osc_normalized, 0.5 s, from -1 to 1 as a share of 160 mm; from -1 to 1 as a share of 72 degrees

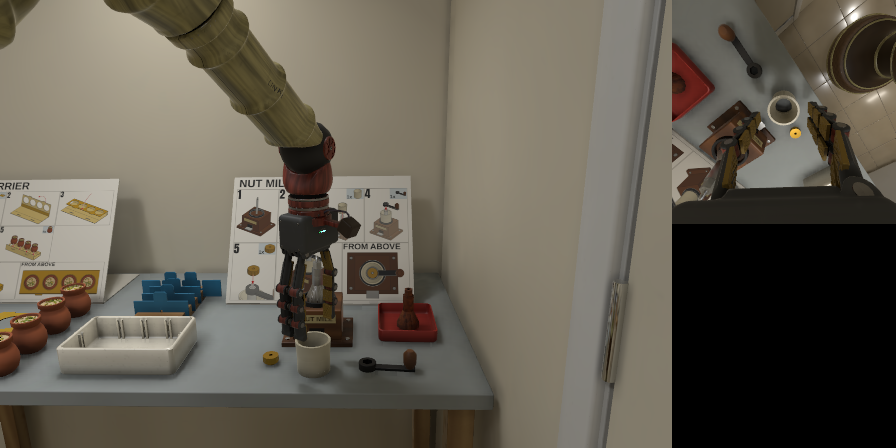R 640 -82 97, 0 0 -100, -95 30 0, 77. Camera -50 -372 444, 91 32 -25, 33 -94 -2

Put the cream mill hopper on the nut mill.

[0.002, 0.006, -0.186, -0.005, -0.005, 0.000, -0.16]
